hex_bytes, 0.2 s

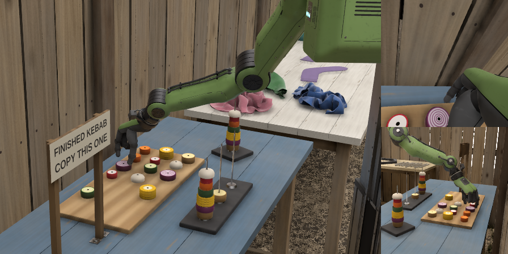R -173 749 1745, -17 98 -12, -58 0 82, 35, tips 15 12 124, 15 81 126, 6 44 74, -10 40 66. Base. Camera 802, 1 35 94, 100 -3 0

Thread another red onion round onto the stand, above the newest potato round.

7DA8018BF8107FF7B9B127FE83C8008007C4800800800800800800800800800800
